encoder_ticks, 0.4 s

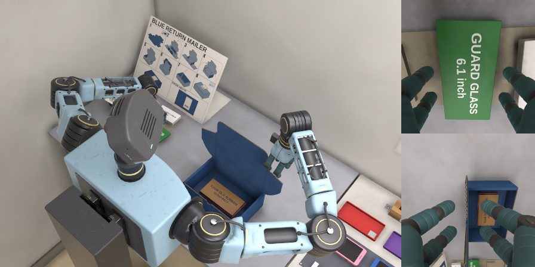R joints 79 50 -67 106 90 -101 -124, 463 -185 272, 1 10 -99, -100 2 0, 30, tips 19 -23 131, 19 23 131, -19 23 131, -19 -23 131. L joints 51 68 -73 91 75 -71 -159, 451 391 37, 0 1 -100, 100 -5 0, 82, tips 19 49 132, 19 -49 132, -19 -49 132, -19 49 132. Torso joints 801. Base. Camera -309 -546 1410, 48 43 -77, 66 -75 0
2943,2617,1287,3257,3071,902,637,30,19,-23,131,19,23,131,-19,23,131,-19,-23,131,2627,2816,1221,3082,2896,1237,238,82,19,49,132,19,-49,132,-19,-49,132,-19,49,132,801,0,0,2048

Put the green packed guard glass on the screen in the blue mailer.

2943,2617,1287,3256,3071,902,637,29,19,-22,130,19,23,131,-19,23,131,-19,-23,131,2611,2801,1215,3059,2886,1261,235,88,19,52,130,19,-52,130,-19,-52,131,-19,52,131,801,0,0,2048
